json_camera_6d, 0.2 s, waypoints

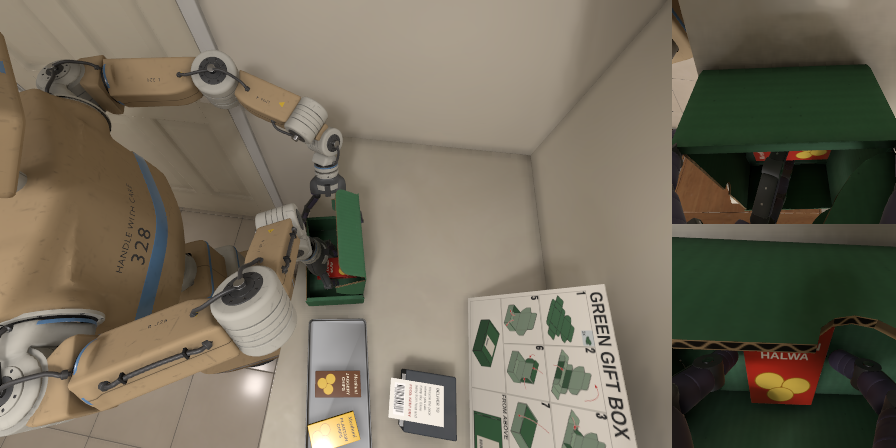R -4 120 835, 38 37 85, -5 -91 41, 67, tips 0 -42 146, 0 42 147. L -14 -5 843, 6 81 58, 100 -6 -1, 126, tips 0 82 141, 0 -78 144. Base. Camera 1670, -4 -41 -91
{"right": {"position": [-0.004, 0.120, 0.835], "rotation": [-0.925, 0.194, 0.326, -0.045, -0.910, 0.413], "gripper": 0.067, "thumb": [0.000, -0.042, 0.146], "index": [0.000, 0.042, 0.147]}, "left": {"position": [-0.014, -0.005, 0.843], "rotation": [-0.026, -0.580, 0.814, 0.998, -0.063, -0.013], "gripper": 0.126, "thumb": [0.000, 0.082, 0.141], "index": [0.000, -0.078, 0.144]}, "base": [0.000, 0.000, 0.000]}

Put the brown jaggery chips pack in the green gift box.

{"right": {"position": [-0.004, 0.118, 0.831], "rotation": [-0.926, 0.193, 0.326, -0.045, -0.910, 0.413], "gripper": 0.069, "thumb": [0.000, -0.044, 0.146], "index": [0.000, 0.042, 0.147]}, "left": {"position": [-0.014, -0.005, 0.845], "rotation": [-0.024, -0.580, 0.814, 0.998, -0.061, -0.014], "gripper": 0.126, "thumb": [0.000, 0.073, 0.145], "index": [0.000, -0.065, 0.149]}, "base": [0.000, 0.000, 0.000]}
